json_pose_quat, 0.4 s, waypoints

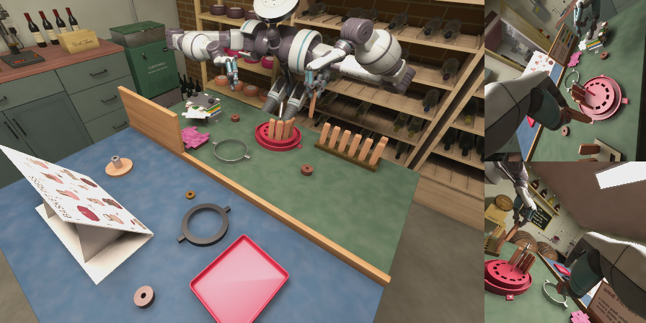R 654 108 194, 38 60 -71, 39 59 71, 24, tips 21 27 153, 22 89 154, 8 54 93. L 575 467 232, 23 17 -96, -74 67 -5, 0, tips 22 -46 152, 25 -71 154, 9 -55 79. Base. Camera 1450 778 660, -58 -45 -67, -62 79 1
{"right": {"position": [0.654, 0.108, 0.194], "rotation": [0.108, 0.264, 0.885, 0.368], "gripper": 0.024, "thumb": [0.021, 0.027, 0.153], "index": [0.022, 0.089, 0.154], "middle": [0.008, 0.054, 0.093]}, "left": {"position": [0.575, 0.467, 0.232], "rotation": [0.140, -0.404, 0.903, 0.034], "gripper": 0.000, "thumb": [0.022, -0.046, 0.152], "index": [0.025, -0.071, 0.154], "middle": [0.009, -0.055, 0.079]}, "base": [0.000, 0.000, 0.000]}

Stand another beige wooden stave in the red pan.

{"right": {"position": [0.654, 0.107, 0.194], "gripper": 0.023, "thumb": [0.022, 0.027, 0.153], "index": [0.022, 0.089, 0.155]}, "left": {"position": [0.605, 0.414, 0.248], "rotation": [0.143, -0.317, 0.938, 0.013], "thumb": [0.024, -0.062, 0.147], "index": [0.027, -0.055, 0.149]}}
